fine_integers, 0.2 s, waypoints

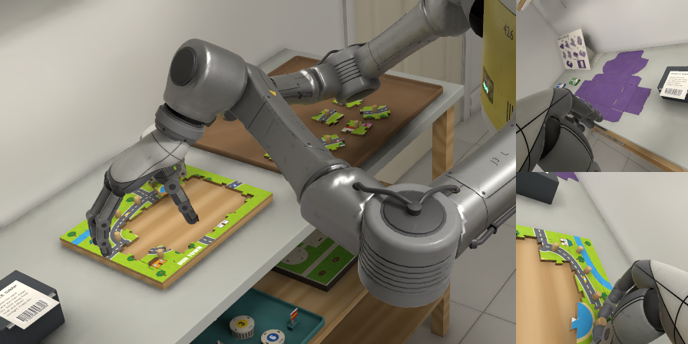R 706 -307 861, 1 0 -100, 100 3 1, 0, tips 18 38 122, 19 63 124, 7 47 74, -11 45 66. L 694 223 1111, -1 0 -100, -97 -26 1, 104, tips 9 10 133, 25 -112 135, 6 -113 135, -11 -113 131. Base. Camera 569 1200 1764, -3 -85 -52, -99 9 -10
70581,-30730,86070,21787,22517,31,32,1765,3830,12216,1874,6269,12363,718,4695,7424,-1097,4452,6575,69388,22292,111115,24900,-19102,-68,10370,877,992,13309,2488,-11242,13486,649,-11260,13530,-1132,-11320,13130,0,0,0

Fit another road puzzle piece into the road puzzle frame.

73708,-26235,86016,20225,23941,159,56,1753,4119,12133,1876,5916,12214,706,4690,7496,-1095,4405,6615,69390,22289,111112,24895,-19101,-69,10370,877,992,13309,2488,-11242,13486,649,-11260,13530,-1132,-11320,13130,-1,0,-2
